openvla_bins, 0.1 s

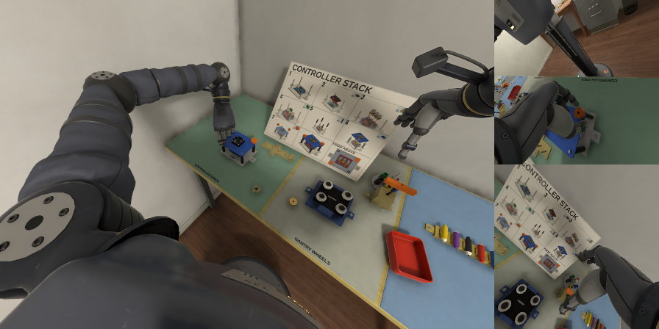R 356 -65 377, 0 60 80, 45 -71 53, 96, tips 15 -12 123, 21 106 124, 4 106 125, -13 107 122, -28 104 102. L -99 -100 644, -1 60 80, -10 -80 59, 20, tips 16 -22 124, 15 -71 125, 7 -44 67, -10 -42 59, -22 -41 54. Head 27 53. Camera 1356, 0 -60 -80

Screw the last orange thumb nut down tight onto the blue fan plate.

128 128 128 128 128 128 255 128 128 128 128 128 128 128 128 128 128 128 128 128 128 128 128 128 129 128 107 99 56 128 128 128 128 128 128 128 128 129 128 128 128 128 128 128 128 128
